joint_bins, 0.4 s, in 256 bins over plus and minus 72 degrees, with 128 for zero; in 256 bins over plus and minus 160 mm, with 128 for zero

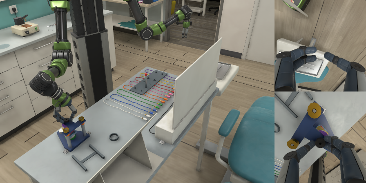R joints 33 22 82 41 -106 92, 542 -442 135, 0 -1 -100, -42 -91 1, 22, tips 0 -22 145, 12 18 147, -12 17 147. L joints 74 13 102 -30 -89 -134, 163 709 181, 0 0 -100, -60 80 -1, 17, tips 0 18 130, 12 -17 131, -12 -16 130. Torso joints 756. Base. Camera 1532 -634 909, -71 44 -55, 55 84 -3

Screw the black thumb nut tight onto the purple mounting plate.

127 114 148 117 168 187 4 128 148 119 128 111 120 128 112 121 128 128 128 128 128 128 35 128 128 128 128 128 128 128 128 128 128 128 128 128
